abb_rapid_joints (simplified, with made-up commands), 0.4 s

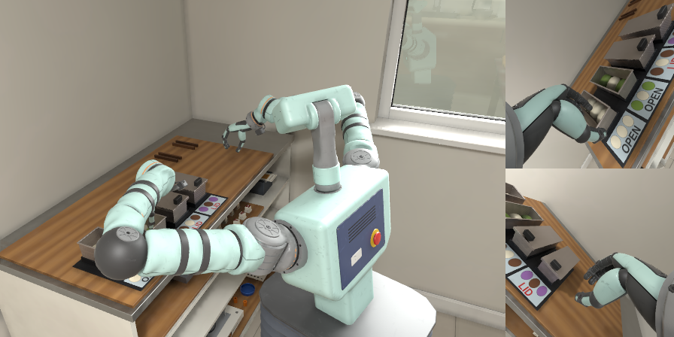R joints 107 82 -76 118 92 -64 68, 541 -169 226, 20 9 -98, 91 36 21, 26, tips 13 20 105, 18 59 105, 4 59 105. L joints 117 98 -92 132 101 -78 85, 460 270 185, 0 0 -100, -100 0 0, 26, tips 13 -13 105, 12 -65 105, 6 -37 62. Torso joints 196. Base. Camera -380 798 849, 57 -67 -47, -76 -65 -1
T_ROB_R: MoveAbsJ [106.7,81.7,-76.4,118.5,92.4,-63.6,67.7], v10, fine, tool0;
T_ROB_R: g_MoveTo 26.1;
T_ROB_R: Set_thumb [12.7,19.9,104.8];
T_ROB_R: Set_index [17.7,58.5,105.3];
T_ROB_R: Set_middle [3.5,58.6,105.4];
T_ROB_L: MoveAbsJ [116.9,98.5,-91.5,131.8,100.8,-77.7,85.2], v10, fine, tool0;
T_ROB_L: g_MoveTo 25.6;
T_ROB_L: Set_thumb [12.6,-12.7,104.5];
T_ROB_L: Set_index [12.3,-65.1,105.1];
T_ROB_L: Set_middle [5.5,-36.9,62.0];
Set_torso [195.8];
Set_base [0.0,0.0,0.0];

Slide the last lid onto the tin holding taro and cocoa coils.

T_ROB_R: MoveAbsJ [106.7,82.4,-76.3,118.9,93.1,-63.7,67.2], v10, fine, tool0;
T_ROB_R: g_MoveTo 26.4;
T_ROB_R: Set_thumb [12.7,20.0,104.8];
T_ROB_R: Set_index [17.8,58.0,105.5];
T_ROB_R: Set_middle [3.6,58.8,105.5];
T_ROB_L: MoveAbsJ [116.9,98.5,-91.5,131.9,100.8,-77.8,85.3], v10, fine, tool0;
T_ROB_L: g_MoveTo 25.3;
T_ROB_L: Set_thumb [12.5,-12.4,104.5];
T_ROB_L: Set_index [12.4,-64.3,105.1];
T_ROB_L: Set_middle [5.6,-36.9,62.2];
